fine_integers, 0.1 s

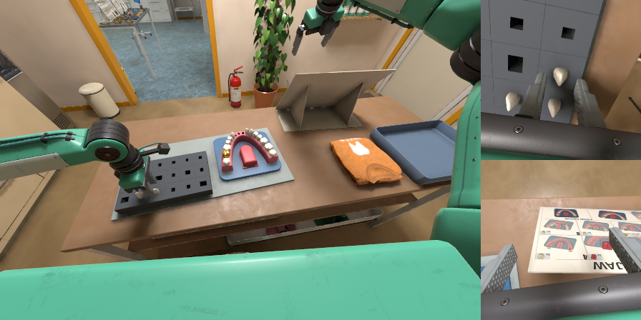R 821 -307 340, 42 -4 -91, 23 -96 15, 110. L 400 263 91, 1 -1 -100, -98 -18 -1, 33. Base. Camera 131 -4 546, 62 -4 -78, -6 -100 0
82118,-30726,34043,29477,3886,6439,11000,39973,26278,9075,-24093,20097,-209,3341,0,0,0

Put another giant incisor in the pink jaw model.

82079,-30702,34097,29471,3886,6448,11000,39978,26321,9107,-24210,20032,-141,3341,-7,4,3
